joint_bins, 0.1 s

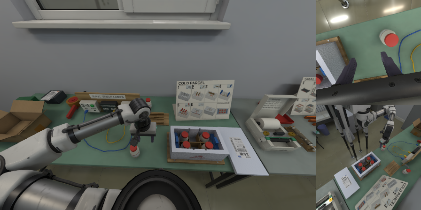R joints -84 96 84 145 -99 -88 -56, 516 53 162, 0 -2 -100, 7 100 -2, 58. Torso joints 667. Base. Camera 252 -2 662, 72 -2 -70, -3 -100 0

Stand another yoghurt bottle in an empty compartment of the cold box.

117 126 133 126 133 129 141 134 128 128 128 128
